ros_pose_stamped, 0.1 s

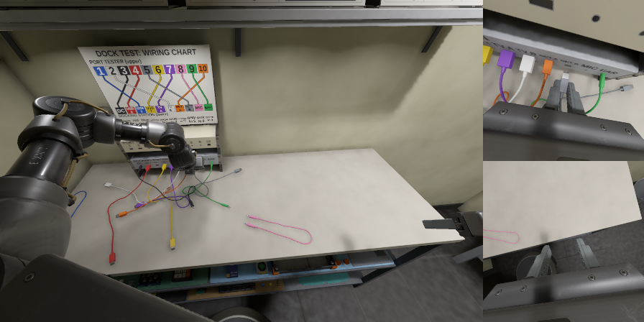R 473 -400 244, 41 14 -90, 34 -94 1, 50. L 598 390 89, 51 21 -84, 38 -93 0, 14. Base. Camera 129 24 656, 70 21 -69, 29 -96 0
right_pose: {position: {x: 0.4730, y: -0.3997, z: 0.2439}, orientation: {x: -0.960, y: -0.170, z: -0.219, w: 0.035}}
right_gripper: {position: 0.0501}
left_pose: {position: {x: 0.5981, y: 0.3896, z: 0.0895}, orientation: {x: -0.940, y: -0.183, z: -0.281, w: 0.056}}
left_gripper: {position: 0.0139}
base: {forward: 0.0000, left: 0.0000, turn_left: 0.000}

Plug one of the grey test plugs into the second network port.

right_pose: {position: {x: 0.4731, y: -0.3995, z: 0.2440}, orientation: {x: -0.960, y: -0.170, z: -0.219, w: 0.035}}
left_pose: {position: {x: 0.6091, y: 0.3927, z: 0.0893}, orientation: {x: -0.939, y: -0.190, z: -0.281, w: 0.058}}
left_gripper: {position: 0.0003}
base: {forward: 0.0002, left: 0.0000, turn_left: 0.000}
